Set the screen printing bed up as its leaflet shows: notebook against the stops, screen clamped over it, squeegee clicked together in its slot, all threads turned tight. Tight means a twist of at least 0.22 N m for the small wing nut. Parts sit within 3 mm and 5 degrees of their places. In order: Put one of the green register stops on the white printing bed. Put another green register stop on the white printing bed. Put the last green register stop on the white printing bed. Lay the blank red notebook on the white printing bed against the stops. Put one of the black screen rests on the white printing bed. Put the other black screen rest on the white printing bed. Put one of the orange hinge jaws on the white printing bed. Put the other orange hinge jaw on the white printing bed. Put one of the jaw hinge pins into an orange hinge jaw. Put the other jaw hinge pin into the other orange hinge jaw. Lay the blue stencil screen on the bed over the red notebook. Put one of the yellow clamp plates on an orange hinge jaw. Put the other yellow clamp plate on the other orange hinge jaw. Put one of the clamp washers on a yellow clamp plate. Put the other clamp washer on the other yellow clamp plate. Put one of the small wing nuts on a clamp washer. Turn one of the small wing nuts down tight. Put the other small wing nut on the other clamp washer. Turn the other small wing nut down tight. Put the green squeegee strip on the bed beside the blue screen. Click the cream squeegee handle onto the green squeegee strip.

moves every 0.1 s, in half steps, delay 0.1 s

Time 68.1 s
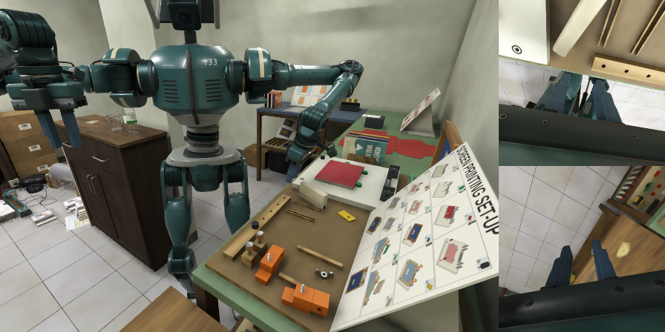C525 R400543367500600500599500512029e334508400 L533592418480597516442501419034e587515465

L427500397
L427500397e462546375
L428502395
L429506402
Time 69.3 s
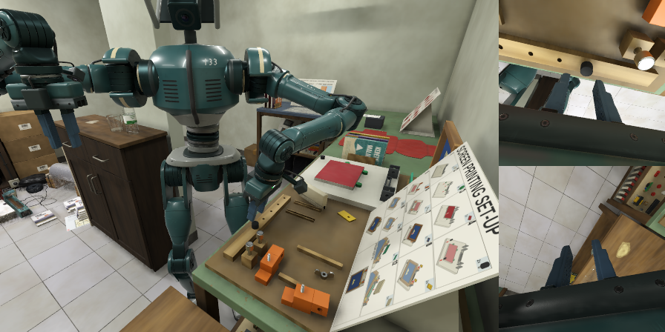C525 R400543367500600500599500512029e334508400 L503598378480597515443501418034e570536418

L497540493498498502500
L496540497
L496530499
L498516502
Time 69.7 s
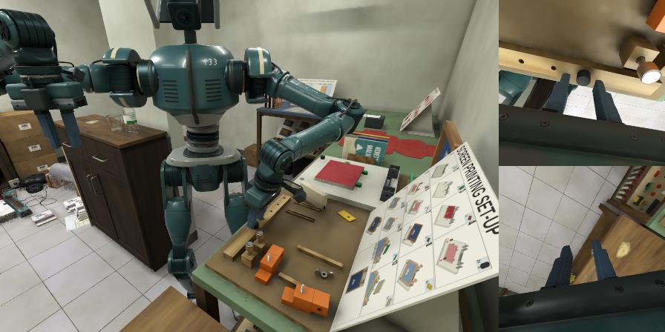C525 R400543367500600500599500512029e334508400 L503603377479597515443500418034e569539418

hold
hold
L500500498500500500466
hold
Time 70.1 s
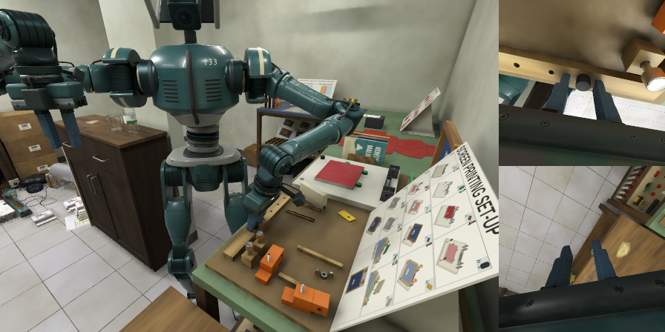C525 R400543367500600500599500512029e334508400 L502606377479597515443500418034e569540418

hold
L500500500
hold
hold
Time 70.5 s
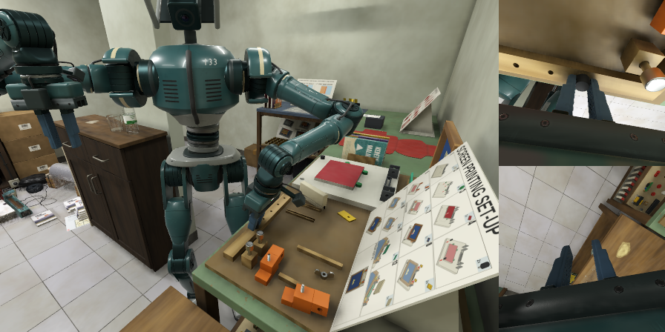C525 R400543367500600500599500512029e334508400 L502606377479597515443500418018e569540418

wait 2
L500482500
L505462507
L526456537
L550462572
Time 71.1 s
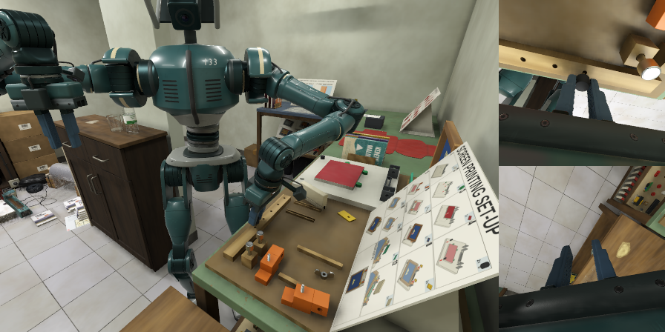C525 R400543367500600500599500512029e334508400 L503601378479597514443500418018e570538418

L565474591
L569486600
L569492600
L569494600
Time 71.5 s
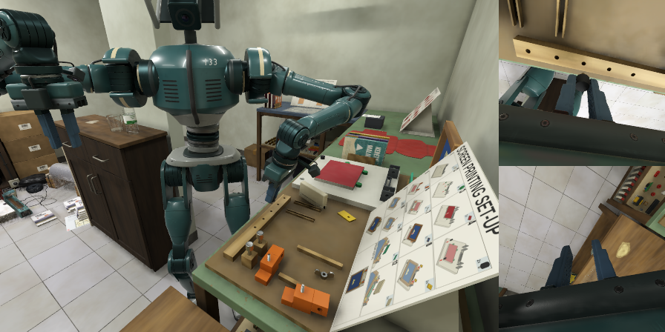C525 R400543367500600500599500512029e334508400 L515596395479597514443499418018e581531437

L569494600
L569492602
L567492600
L569494600
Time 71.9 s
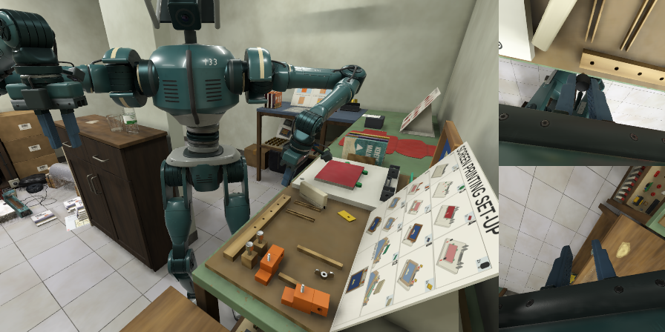C525 R400543367500600500599500512029e334508400 L532594420479597514443500418018e587517463

L570496598e469418616
L566500593500498502500
L552518572
L536532549
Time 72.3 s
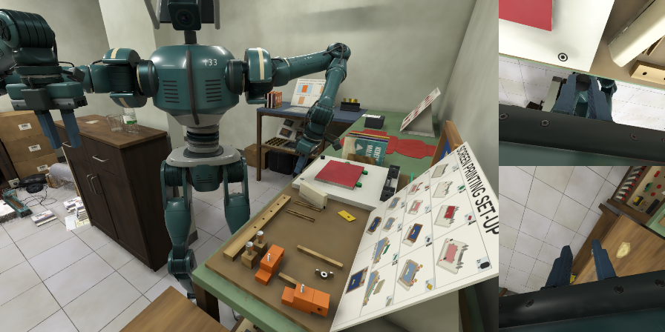C525 R400543367500600500599500512029e334508400 L546594441478597514444499417018e581499488

L518526524
hold
hold
hold
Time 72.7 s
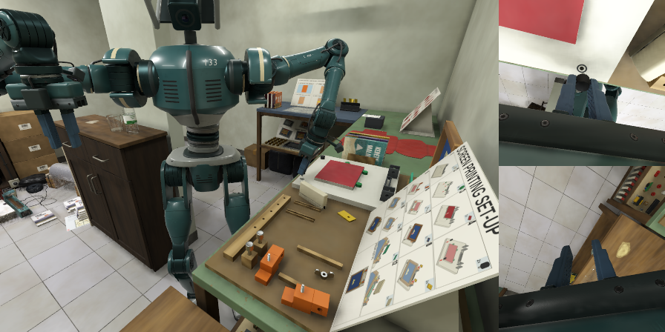C525 R400543367500600500599500512029e334508400 L549598445478597514443500418018e579495491

hold
hold
L500512502500500498500
L501524504
L501524504
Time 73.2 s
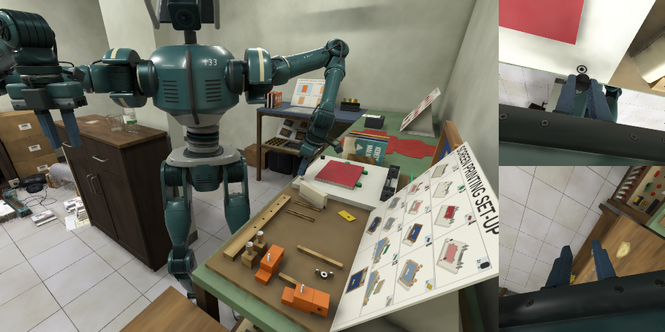C525 R400543367500600500599500512029e334508400 L549600446479597515443500418018e579496490

L500518500
L500516500
L500518500
L500512500
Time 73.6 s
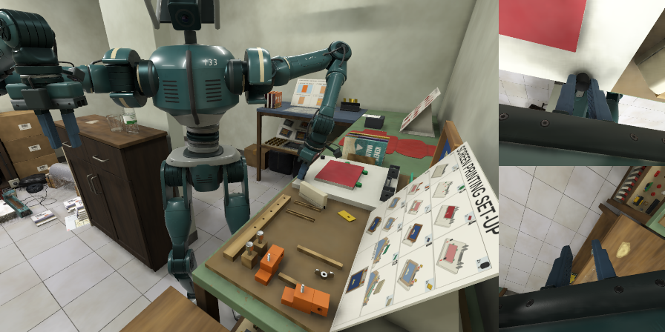C525 R400543367500600500599500512029e334508400 L549604446479597515443500418018e581498487

hold
hold
L500506500500500500511
hold
hold
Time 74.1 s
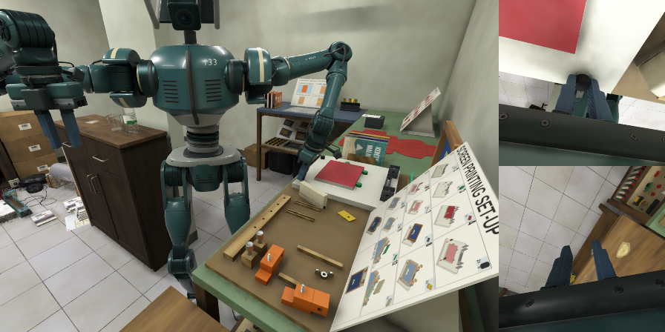C525 R400543367500600500599500512029e334508400 L549604446479597515443500418023e581498487

hold
L506490501
L511462498
L502438476498500498540
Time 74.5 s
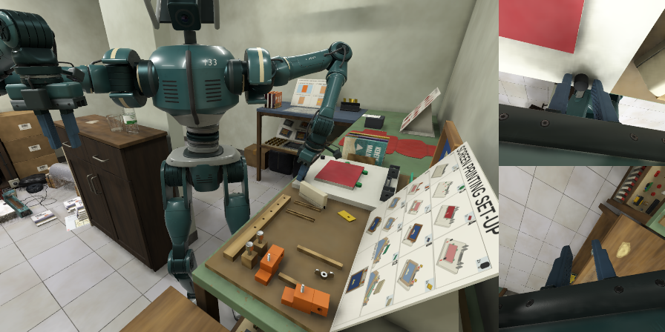C525 R400543367500600500599500512029e334508400 L549604446480597515443501418029e581498487

L486432445497500495540
L469448415497500495540
L457476390495500493537
L447494377495500493500
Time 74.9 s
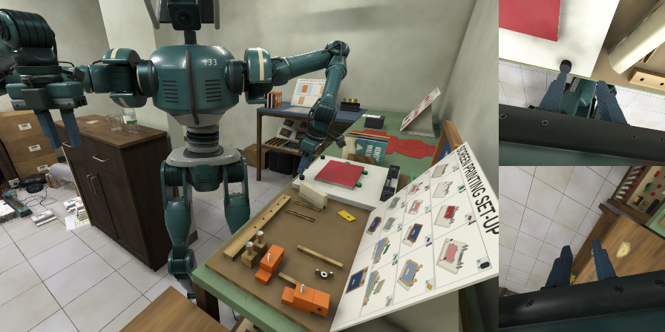C525 R400543367500600500599500512029e334508400 L547591435482598513443501418048e581498487

L446500372495500493500
L446500372494500491500
L448500375494500491500e491578362
L448500375494498491500e478558366
